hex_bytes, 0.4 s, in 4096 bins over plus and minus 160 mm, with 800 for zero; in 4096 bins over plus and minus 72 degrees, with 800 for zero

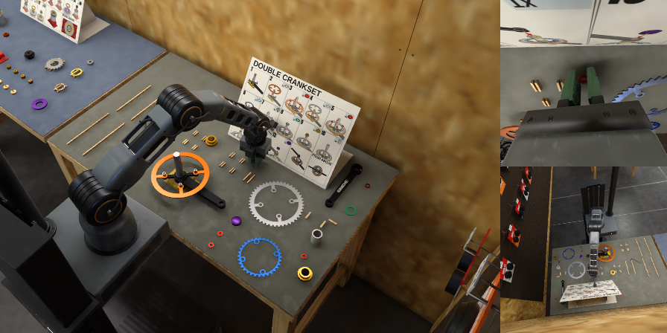R 18 1249 1047, 1 100 0, 89 -1 -46, 15. Base. Camera 1273, 0 78 63, 100 0 0

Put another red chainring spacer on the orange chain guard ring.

6DA7014BA8087FD92DFFF800800800
